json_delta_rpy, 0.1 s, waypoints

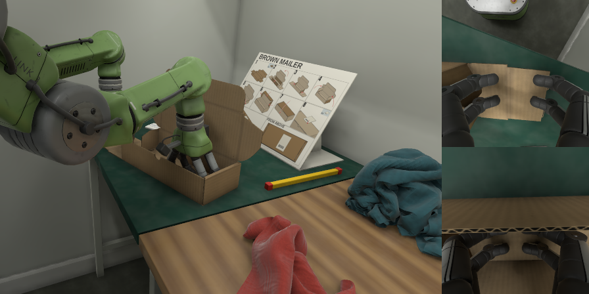R 503 -78 -1, 14 1 -99, -3 100 0, 12, tips 18 -15 126, 18 14 126, -18 17 130, -18 -17 131. L 467 209 16, -1 -9 -100, -3 100 -9, 46, tips 19 31 130, 18 -31 131, -18 -31 131, -18 31 131. Base. Camera 29 -555 371, 71 60 -38, 67 -74 9

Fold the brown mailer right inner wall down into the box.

{"right": {"position": {"x": -3.3, "y": -1.9, "z": -10.9}, "rotation": {"roll": -0.1, "pitch": -0.4, "yaw": 0.0}, "grip": 0.15, "thumb": {"thumb_x": 0.0, "thumb_y": -3.0, "thumb_z": 4.2}, "index": {"index_x": 0.0, "index_y": 3.8, "index_z": 4.1}, "middle": {"middle_x": 0.0, "middle_y": -0.6, "middle_z": 0.1}, "ring": {"ring_x": 0.0, "ring_y": 0.5, "ring_z": 0.1}}, "left": {"position": {"x": 14.2, "y": -48.9, "z": -1.2}, "rotation": {"roll": 0.4, "pitch": 3.5, "yaw": 0.0}, "grip": 0.37, "thumb": {"thumb_x": 0.0, "thumb_y": 0.1, "thumb_z": 0.0}, "index": {"index_x": 0.0, "index_y": -0.6, "index_z": -0.6}, "middle": {"middle_x": 0.0, "middle_y": 0.0, "middle_z": -1.0}, "ring": {"ring_x": 0.0, "ring_y": 0.5, "ring_z": -0.6}}, "base": {"forward": 0.0, "left": -0.3, "turn_left": 0.0}}
